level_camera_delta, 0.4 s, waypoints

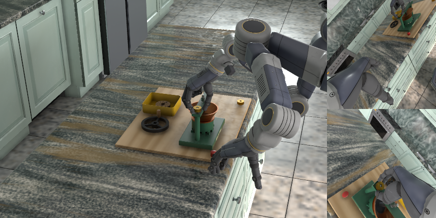R 96 824 1543, 1 100 0, -100 1 -6, 27, tips 16 28 124, 25 70 126, 6 70 125, -10 41 57, -22 40 52. L 171 781 1089, 0 100 0, 73 0 -68, 96, tips 15 12 123, 21 -105 124, 4 -106 125, -13 -107 122, -28 -104 102. Base. Camera 1865, -1 47 88, 100 3 0

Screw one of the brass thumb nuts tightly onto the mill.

R499500502499398500498t499502501i499495500m500500500r500500509l501499507 L500500500t500500500i500500500 B500500500
